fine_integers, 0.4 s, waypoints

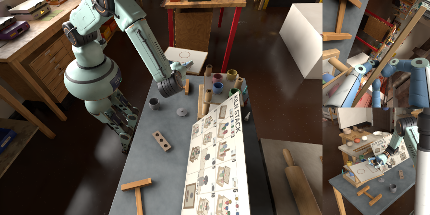R 485 -45 209, 3 94 -34, 2 34 94, 10, tips 0 1 146, 17 9 108, -17 10 108. Base. Camera 559 -726 705, -18 62 -76, 98 18 -9
48471,-4535,20864,573,25597,17934,1049,0,78,14615,1650,950,10808,-1733,981,10790,0,0,0

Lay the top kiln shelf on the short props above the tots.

51215,-6079,21471,3588,24021,17174,2043,0,1662,13423,1679,723,10983,-1633,881,10790,15,-24,0
